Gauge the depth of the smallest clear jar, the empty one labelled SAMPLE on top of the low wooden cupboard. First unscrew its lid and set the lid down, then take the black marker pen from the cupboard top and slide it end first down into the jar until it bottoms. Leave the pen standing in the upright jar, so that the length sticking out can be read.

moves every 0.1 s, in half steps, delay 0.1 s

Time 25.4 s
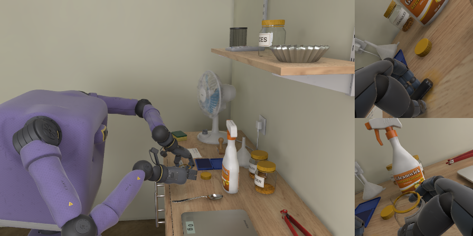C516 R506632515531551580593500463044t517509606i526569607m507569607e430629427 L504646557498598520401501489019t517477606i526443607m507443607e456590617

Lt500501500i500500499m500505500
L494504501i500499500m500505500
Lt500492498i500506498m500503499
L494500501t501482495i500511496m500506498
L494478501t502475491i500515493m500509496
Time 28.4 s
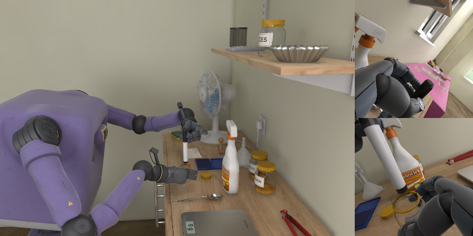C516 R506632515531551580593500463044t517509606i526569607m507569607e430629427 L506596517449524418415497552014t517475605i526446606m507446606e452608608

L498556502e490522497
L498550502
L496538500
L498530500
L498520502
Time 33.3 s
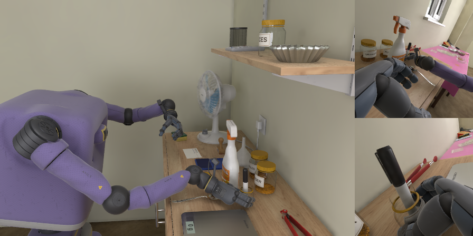C516 R559643488582551527531500405044t518509606i526569607m507569607e448628467 L488608564456556430414497551053t517494606i526426607m507426607e430609648

hold
L498496500
hold
Rt501533492i500478493m500488497
Rt500512499i500492498m500496499
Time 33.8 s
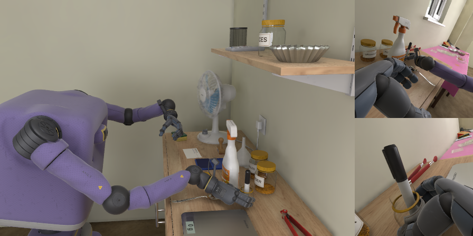C516 R559643488582551527531500405044t518509606i526569607m507569607e448628467 L488608563456556430414497551053t517494606i526426607m507426607e431609648

Rt500499500i500501500m500501500
Rt500497500i500503500m500503500
Rt500495499i500505500m500505500
Rt499485499i500517500m500517500
Rt499488499i500513500
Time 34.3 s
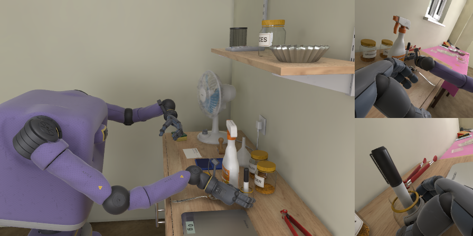C516 R559644488582551527531500405051t518505606i526572607m507572607e447629467 L488608563456556430414497551053t517494606i526426607m507426607e431609648

Rt499494500i500507500m500508500
R494492497m500500499
R473478489t500503501m500498500
R450462481
R434450476e471522447
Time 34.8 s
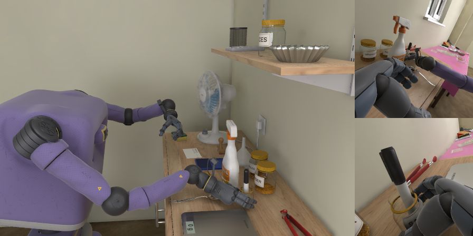C516 R557642488582551527531500405072t517496605i526584607m507584607e446630465 L488608563456556430414497551053t517494606i526426607m507426607e431609648

R428444477t500501500e473516443
R428442477502498500500e472514453
R430442477e473512461
R436448478500500500500e479508468
R448458479e484504474
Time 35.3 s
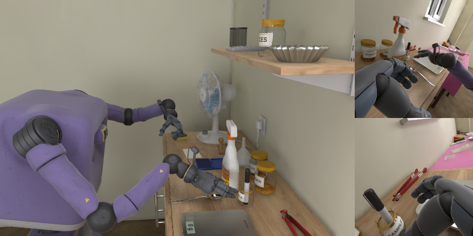C516 R538628482582550528532501405070t517498606i526583607m507583607e438635452 L488608563456556430414497551053t517494606i526426607m507426607e431609648

R469476487
hold
hold
hold
hold
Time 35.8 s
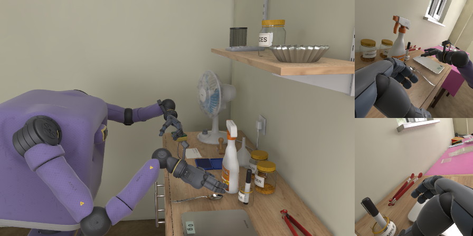C516 R531623479582551528532501405070t517498606i526583607m507583607e435636448 L488608563456556430414497551053t517494606i526426607m507426607e431609648

hold
hold
R498496498
hold
hold
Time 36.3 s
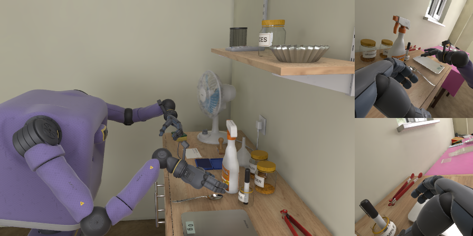C516 R531622479582551528532501405070t517498606i526583607m507583607e435636448 L488608563456556430414497551053t517494606i526426607m507426607e431609648

hold
hold
hold
hold
hold
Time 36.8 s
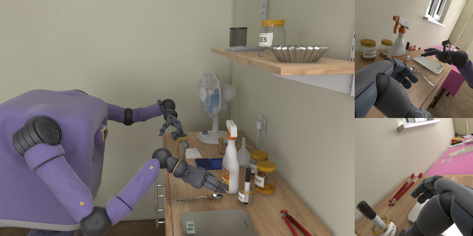C516 R531622479582550528532501405070t517498606i526583607m507583607e435636448 L488608563456556430414497551053t517494606i526426607m507426607e431609648

hold
hold
hold
hold
hold
